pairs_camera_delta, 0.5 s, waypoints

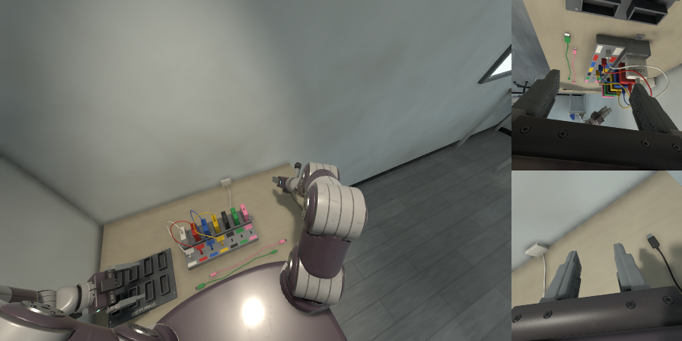R 121 47 975, -34 -11 93, 93 9 35, 46. L -398 371 632, 55 18 82, -47 -75 48, 94. Base. Camera 912, 0 -66 -75

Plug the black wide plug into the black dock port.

R: position x=+72 y=+30 z=+105 rotation rx=+2.4 ry=+4.9 rz=-23.3 | L: position x=+1 y=+0 z=+0 rotation rx=+0.0 ry=+0.1 rz=+0.0 | base forward=+0 left=+0 turn_left=+0.0
